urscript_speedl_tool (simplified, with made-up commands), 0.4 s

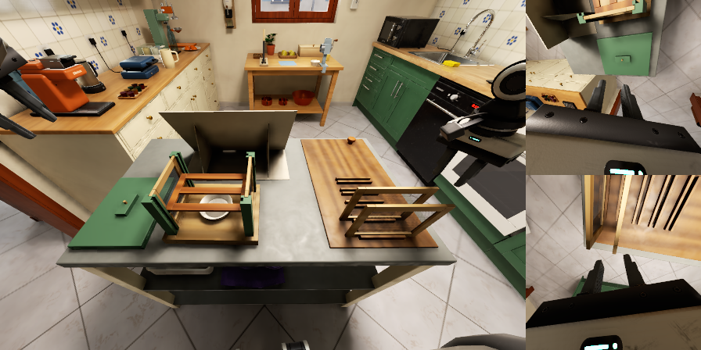R 445 298 292, 10 99 -6, -38 9 92, 36. L -364 139 254, -14 93 35, -37 27 -89, 28. Base. Head -5 46. Camera 507, 0 71 70, 100 0 0

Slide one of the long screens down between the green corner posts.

right: speedl(in_tool([0.164, -0.044, -0.037, -0.28, 0.80, 0.71]), a=5)
right: rq_move(171)
left: speedl(in_tool([0.000, 0.000, 0.000, 0.00, 0.00, 0.00]), a=5)
left: rq_move(190)
set_base([0.000, 0.000, 0.000])
set_head([0.00, 0.00])
